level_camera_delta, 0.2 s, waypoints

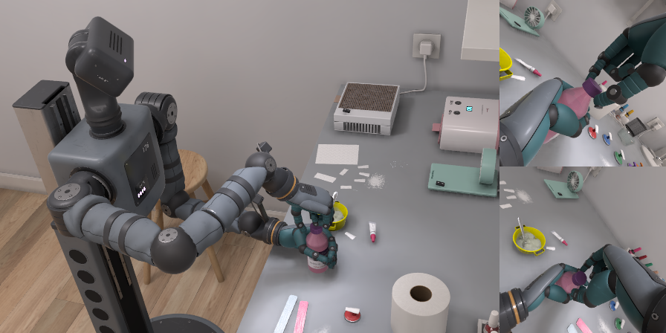R 45 910 984, 0 100 0, 99 0 13, 22, tips 15 21 125, 15 73 126, 6 43 74, -10 40 66, -22 39 60. L 67 972 943, 39 7 -92, -92 6 -38, 0, tips 16 -39 120, 22 -54 122, 5 -44 120, -12 -53 122, -27 -58 107. Camera 1041, -7 60 80, 99 11 0

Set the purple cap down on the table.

R501499500501549500501t500500500i500500500m500500500r500500500l500500500 L500504500501500500500t500471487i499511496m500501499r500501500l500504499
